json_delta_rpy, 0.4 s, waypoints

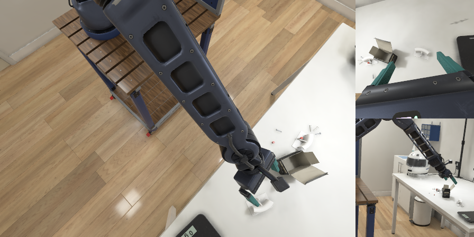R 233 858 191, -7 72 -69, 100 9 0, 110. Camera 394 648 719, -23 -21 -95, -69 72 1

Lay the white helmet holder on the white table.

{"done": true}
